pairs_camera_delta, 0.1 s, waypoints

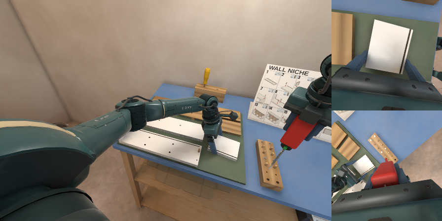R 377 58 427, 15 70 70, 64 47 -61, 42. L 231 144 672, 33 84 44, -47 55 -69, 99. Base. Head 36 38. Camera 1353, 0 -79 -62

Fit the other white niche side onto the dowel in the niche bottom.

R: position x=+0 y=-1 z=-1 grip=-10 | L: position x=-2 y=-39 z=-33 rotation rx=-5.3 ry=-6.3 rz=-6.0 grip=-10 | base forward=+0 left=+0 turn_left=+0.0 | head pan=-0.1 tilt=+0.0
